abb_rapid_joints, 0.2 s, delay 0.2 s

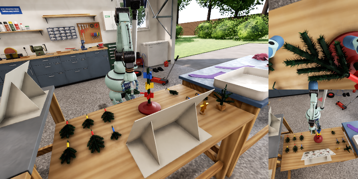R joints 26 18 118 3 37 -61, 342 -192 138, -6 -2 -100, 85 53 -6, 102, tips 0 -59 147, 51 30 147, -51 29 147. Torso joints 212. Base. Camera 1012 -662 537, -72 54 -43, 63 77 -8
MoveAbsJ [26.3,18.2,117.8,3.4,37.3,-60.6], vmax, fine, tool0;
g_MoveTo 101.9;
Set_thumb [0.0,-58.7,147.1];
Set_index [50.9,29.6,147.1];
Set_middle [-51.3,29.5,146.9];
Set_torso [212.2];
Set_base [0.0,0.0,0.0];

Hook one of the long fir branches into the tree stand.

MoveAbsJ [26.3,17.5,117.6,3.2,38.2,-60.4], vmax, fine, tool0;
g_MoveTo 109.2;
Set_thumb [0.0,-63.4,147.1];
Set_index [55.0,31.9,146.9];
Set_middle [-55.3,32.2,146.8];
Set_base [0.0,0.1,0.0];
